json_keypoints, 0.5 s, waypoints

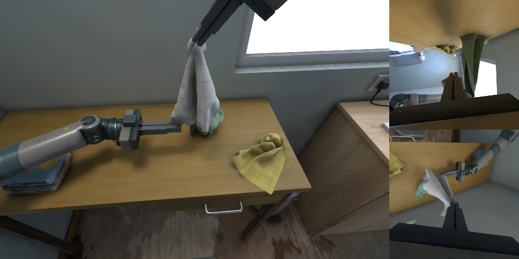R 542 -51 1245, 39 46 -80, 16 82 55, 2. L 536 15 971, 0 -100 -4, 100 0 -1, 2. Base. Head -5 49. Camera 133 -6 1419, 65 -5 -75, -8 -100 0
{"right": {"points": [495.4, -106.3, 1341.1, 540.5, -60.2, 1239.3, 544.0, -42.4, 1251.2]}, "left": {"points": [535.9, 134.8, 976.5, 546.9, 15.0, 971.3, 525.1, 14.9, 971.4]}, "base": [0.0, 0.0, 0.000], "head": [-0.081, 0.851]}

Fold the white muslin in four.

{"right": {"points": [503.2, -117.2, 1312.3, 541.2, -62.8, 1211.8, 549.1, -48.0, 1225.0]}, "left": {"points": [530.5, 178.2, 1026.3, 543.9, 61.8, 998.1, 523.9, 61.4, 997.6]}, "head": [-0.082, 0.851]}
